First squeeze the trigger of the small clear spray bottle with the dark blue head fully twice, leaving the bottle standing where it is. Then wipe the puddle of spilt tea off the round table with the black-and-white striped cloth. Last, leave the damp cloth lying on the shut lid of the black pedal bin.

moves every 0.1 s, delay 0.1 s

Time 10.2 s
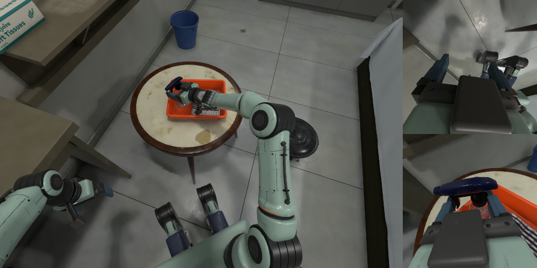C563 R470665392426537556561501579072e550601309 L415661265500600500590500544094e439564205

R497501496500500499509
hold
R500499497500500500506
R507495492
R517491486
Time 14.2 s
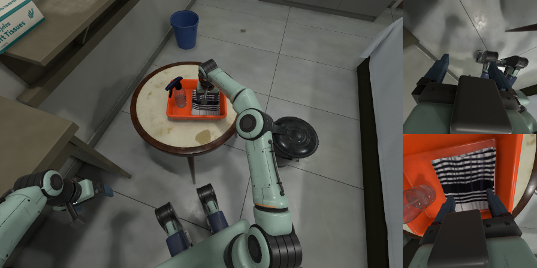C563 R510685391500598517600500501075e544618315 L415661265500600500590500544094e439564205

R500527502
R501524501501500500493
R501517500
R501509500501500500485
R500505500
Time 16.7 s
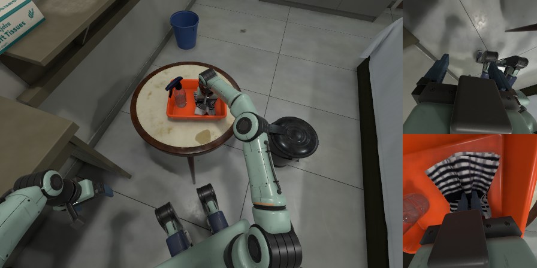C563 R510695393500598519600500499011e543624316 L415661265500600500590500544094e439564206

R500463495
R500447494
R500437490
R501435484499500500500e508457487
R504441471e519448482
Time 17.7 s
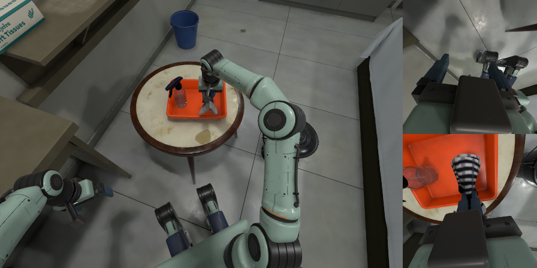C563 R513662376500599517600500500010e555593305 L415661265500600500590500544094e439564205

R505494472
hold
hold
hold
hold
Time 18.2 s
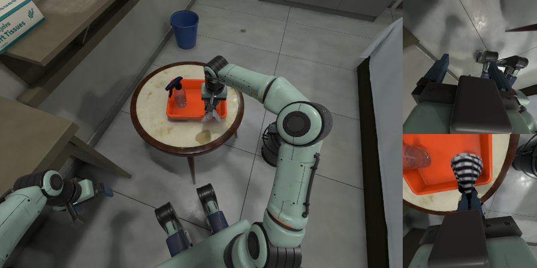C563 R515660364500599514600500500010e560585298 L415661265500600500590500544094e439564205

R500500500
hold
R502505492500500501500
R504511482499499503500
R507520466497499506500
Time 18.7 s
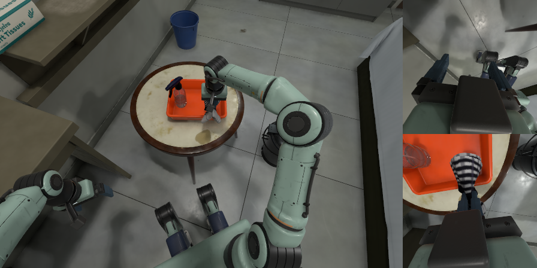C563 R516660364500599514600500500010e560584297 L415661265500600500590500544094e439564205

R510528454496499508500
R511536450495499509500
R511543454495499509500
R509547466
R507550479497500504500
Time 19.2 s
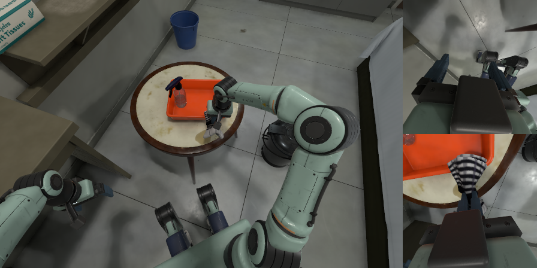C563 R519671348490599510600510501010e566578290 L415661265500600500590500544094e439564205

R505551490499500502500
R503552497
R496545500500500501500
R487536500
R477523501
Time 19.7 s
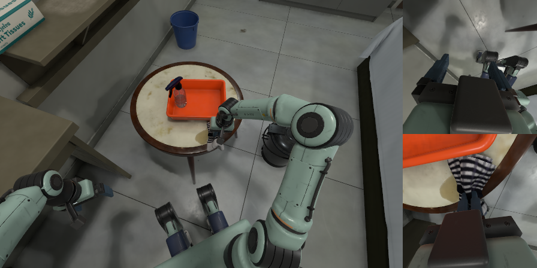C563 R521691343487599507599513501010e568585296 L415661265500600500590500544094e439564205

R470513500
R465508499
R462507499
R460507499
R460507499e476511511
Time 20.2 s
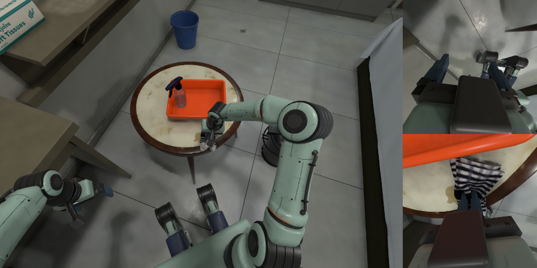C563 R511695344487599508599513501010e562589301 L415661265500600500590500544094e439564206

R459507499
R460506499
R461500500
R465490501
R468488503
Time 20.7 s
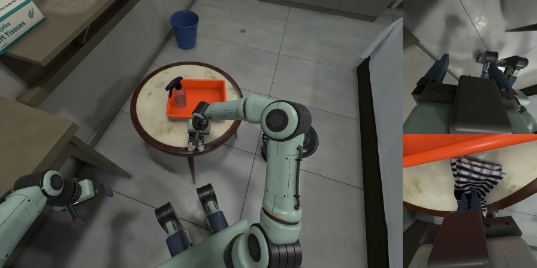C563 R496695344487599508599513501010e554593304 L415661265500600500590500544094e439564206

R471491504
R476502505
R480514505
R494517504
R510513502
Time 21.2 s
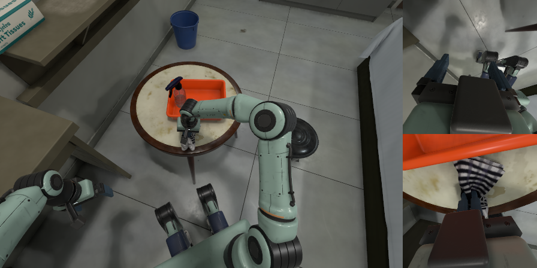C563 R486693345487599507599513501010e548596306 L415661265500600500590500544094e439564205

R525508500
R536508500
R543507500
R545506499
R545505500
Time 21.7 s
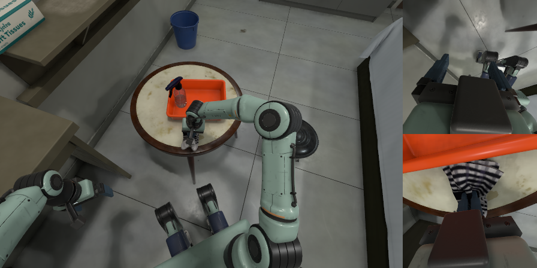C563 R493695345485599508599515502010e553595306 L415661265500600500590500544094e439564205

R545504499
R545504499
R545504499
R545503499
R544501499
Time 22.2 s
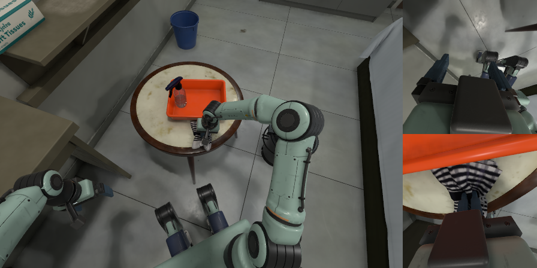C563 R504693347485599508599515500010e557589303 L410658269500600500591500542094e432561208

R540490498
R534473497
R530455496
R528443496
R534442497
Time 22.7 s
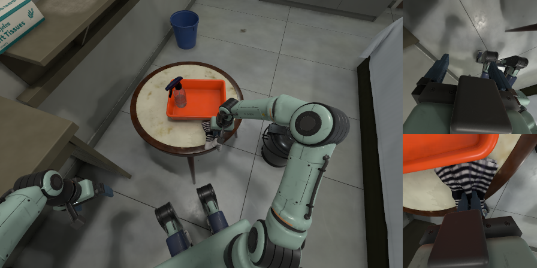C563 R523689345486599508599514501010e569585296 L415661265500600500590500544094e439564205

R540447498
R540457498e505475467
R535467499e504482474
R524479499e503490484
hold
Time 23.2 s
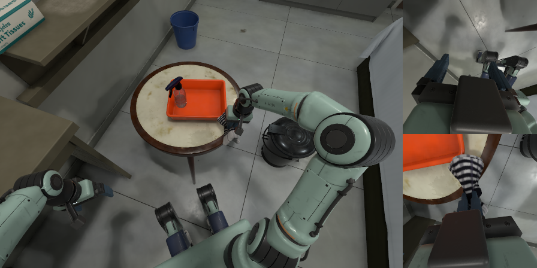C563 R537670344486599508599514501010e572573282 L415661265500600500590500544094e439564205

hold
R502499500
hold
hold
hold
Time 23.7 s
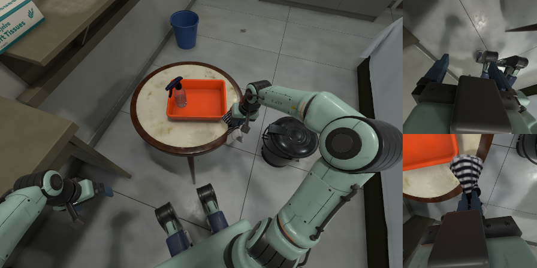C563 R540667344486599507599514501010e572571279 L415661265500600500590500544094e439564205

hold
hold
hold
hold
hold
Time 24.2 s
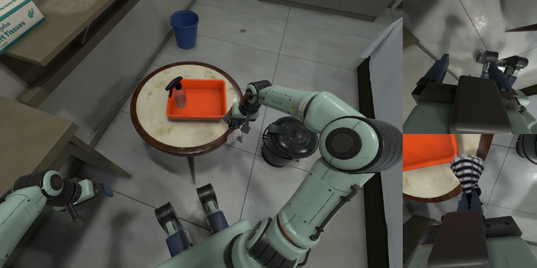C563 R540667344486599507599514501010e572571279 L415661265500600500590500544094e439564205

hold
hold
hold
R512501503501502499500
R525503506502505498500e505499497
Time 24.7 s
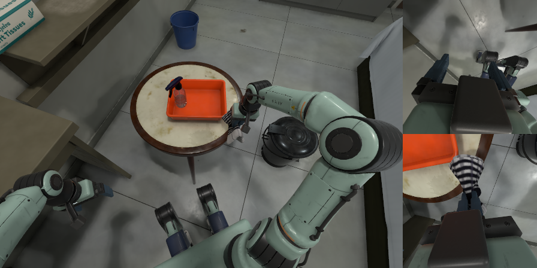C563 R540667344486599507599514501010e572571279 L415661265500600500590500544094e439564205

R544505510504508497500e509500495
R557507513506511496500e515502495
R567508516507513495500e520504495
R571509517507514494500e525508496
R573511517507514494500e532513497
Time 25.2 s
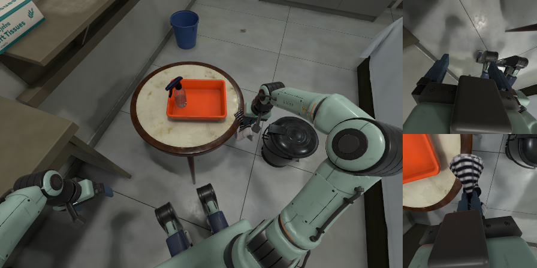C563 R552666349491599514599510490010e571569278 L410658269500600500591500542094e432561208

R573513517507514495500e537518498
R573516516507514495500e541522498
R572518516507513495500e538523499
R571522516507513495500
R570525516507513495500
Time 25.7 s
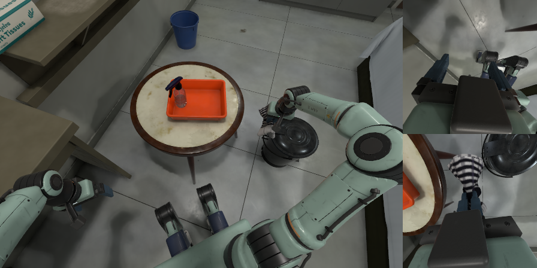C563 R584674355501597523596505474010e590579277 L415661265500600500590500544094e439564205

R568528515506512495500
R567531514506512495500
R566534514505511495500
R564536514505511495500
R563538514505510495500
